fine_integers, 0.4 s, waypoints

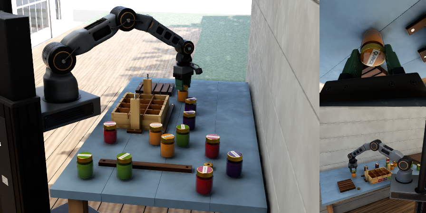R 621 -172 877, 0 0 -100, -99 -10 0, 47. Base. Camera -872 -1470 1492, 67 65 -34, 70 -72 1
62058,-17234,87665,-23349,21016,79,4703,0,0,0

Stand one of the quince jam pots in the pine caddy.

53117,-16037,98524,-18249,25566,49,3817,5,-2,2
